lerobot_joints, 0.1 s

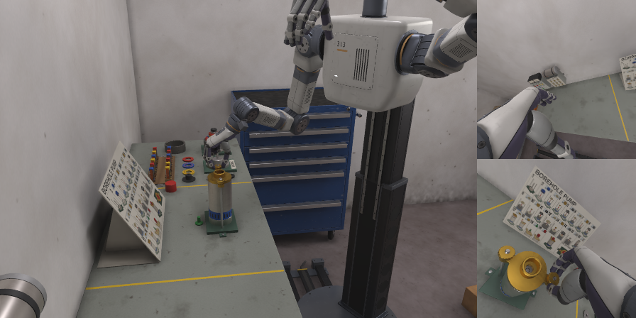R joints -9 18 -2 125 -6 -85 42, 432 -313 1007, 1 1 -100, 84 -54 0, 20, tips 16 28 124, 24 63 125, 6 63 126, -10 42 56, -22 42 51. L joints 117 45 -76 101 85 -98 55, 530 192 1496, 0 0 -100, -100 0 0, 96, tips 15 12 123, 21 -106 124, 4 -106 125, -13 -107 122, -28 -104 102. Torso joints 915. Base. Camera 1175 795 1589, -56 -74 -39, -80 61 -1
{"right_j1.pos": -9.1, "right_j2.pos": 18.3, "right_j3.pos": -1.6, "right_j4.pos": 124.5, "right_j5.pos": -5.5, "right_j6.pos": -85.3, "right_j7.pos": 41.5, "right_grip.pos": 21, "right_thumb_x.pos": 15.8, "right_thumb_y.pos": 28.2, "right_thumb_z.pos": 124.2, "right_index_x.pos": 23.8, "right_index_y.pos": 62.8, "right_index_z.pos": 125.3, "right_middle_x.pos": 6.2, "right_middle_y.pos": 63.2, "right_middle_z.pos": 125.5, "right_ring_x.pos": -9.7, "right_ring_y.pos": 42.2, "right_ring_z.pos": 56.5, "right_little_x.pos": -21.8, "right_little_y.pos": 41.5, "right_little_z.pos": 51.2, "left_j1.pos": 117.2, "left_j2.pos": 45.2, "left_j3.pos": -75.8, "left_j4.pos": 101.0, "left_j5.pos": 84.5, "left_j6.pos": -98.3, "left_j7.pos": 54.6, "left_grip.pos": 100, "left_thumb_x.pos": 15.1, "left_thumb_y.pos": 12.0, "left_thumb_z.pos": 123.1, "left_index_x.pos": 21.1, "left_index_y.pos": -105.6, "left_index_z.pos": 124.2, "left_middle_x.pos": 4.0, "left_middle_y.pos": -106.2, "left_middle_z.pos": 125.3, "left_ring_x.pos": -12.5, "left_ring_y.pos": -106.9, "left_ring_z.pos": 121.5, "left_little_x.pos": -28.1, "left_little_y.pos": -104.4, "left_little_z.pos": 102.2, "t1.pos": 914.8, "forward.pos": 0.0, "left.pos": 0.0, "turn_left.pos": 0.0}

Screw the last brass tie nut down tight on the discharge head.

{"right_j1.pos": -5.8, "right_j2.pos": 13.7, "right_j3.pos": -4.0, "right_j4.pos": 122.8, "right_j5.pos": -16.3, "right_j6.pos": -93.5, "right_j7.pos": 51.3, "right_grip.pos": 5, "right_thumb_x.pos": 15.8, "right_thumb_y.pos": 33.2, "right_thumb_z.pos": 123.2, "right_index_x.pos": 23.8, "right_index_y.pos": 60.8, "right_index_z.pos": 124.3, "right_middle_x.pos": 6.1, "right_middle_y.pos": 60.2, "right_middle_z.pos": 124.5, "right_ring_x.pos": -9.9, "right_ring_y.pos": 41.6, "right_ring_z.pos": 56.5, "right_little_x.pos": -21.2, "right_little_y.pos": 40.8, "right_little_z.pos": 51.8, "left_j1.pos": 117.3, "left_j2.pos": 45.1, "left_j3.pos": -75.8, "left_j4.pos": 101.1, "left_j5.pos": 84.6, "left_j6.pos": -98.5, "left_j7.pos": 54.8, "left_grip.pos": 100, "left_thumb_x.pos": 15.1, "left_thumb_y.pos": 12.0, "left_thumb_z.pos": 123.1, "left_index_x.pos": 21.1, "left_index_y.pos": -105.6, "left_index_z.pos": 124.2, "left_middle_x.pos": 4.0, "left_middle_y.pos": -106.2, "left_middle_z.pos": 125.3, "left_ring_x.pos": -12.5, "left_ring_y.pos": -106.9, "left_ring_z.pos": 121.5, "left_little_x.pos": -28.1, "left_little_y.pos": -104.4, "left_little_z.pos": 102.2, "t1.pos": 914.7, "forward.pos": 0.0, "left.pos": 0.1, "turn_left.pos": 0.0}
